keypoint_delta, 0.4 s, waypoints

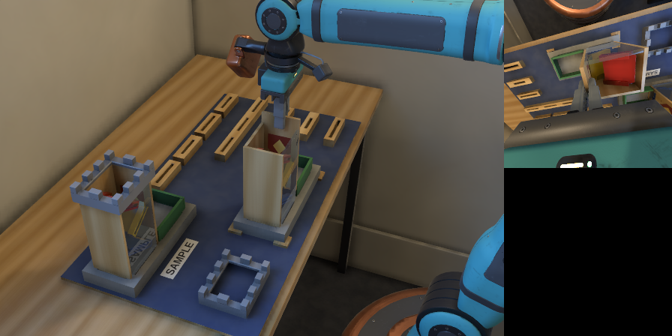R 60 618 983, 0 100 0, -38 0 -93, 5. Camera 842, 0 60 80, 100 0 0

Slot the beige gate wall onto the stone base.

R500512500498500496501500505
